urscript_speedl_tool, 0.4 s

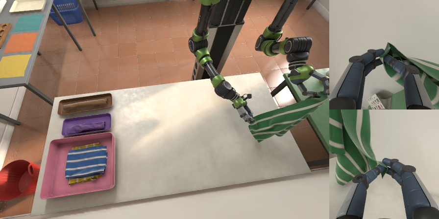R 478 824 338, 38 6 -92, -82 -44 -37, 0, tips 0 -4 146, 12 5 147, -12 6 147. L 631 543 335, 32 -13 -94, -36 90 -24, 0, tips 0 5 142, 12 -7 145, -12 -7 145. Base. Camera 1057, -1 90 44, 100 1 0

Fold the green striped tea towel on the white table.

speedl(in_tool([-0.006, 0.082, -0.032, -0.03, -0.05, -0.40]), a=5) # right
rq_move(255) # right
set_thumb([0.000, 0.000, 0.000]) # right
set_index([0.000, 0.000, 0.000]) # right
set_middle([0.000, 0.000, 0.000]) # right
speedl(in_tool([-0.024, 0.029, -0.021, -0.20, 0.23, -0.18]), a=5) # left
rq_move(255) # left
set_thumb([0.000, 0.000, 0.000]) # left
set_index([0.000, 0.000, 0.000]) # left
set_middle([0.000, 0.000, 0.000]) # left
set_base([0.000, 0.000, 0.000])
